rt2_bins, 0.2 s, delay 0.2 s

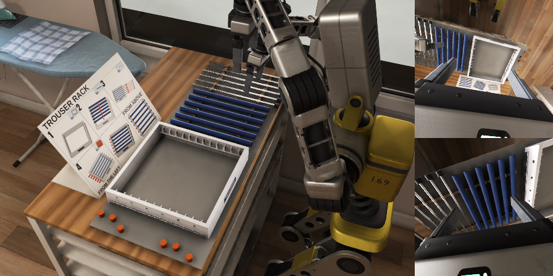R 393 -237 183, 11 17 -98, 5 98 17, 110. L 339 40 474, 0 0 -100, 0 100 0, 110. Base. Camera 67 906 1063, 29 -65 -70, -92 -39 -2

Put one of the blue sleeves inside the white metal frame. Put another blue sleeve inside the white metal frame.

0 123 126 128 121 135 131 0 128 128 128 128 128 128 0 128 128 128
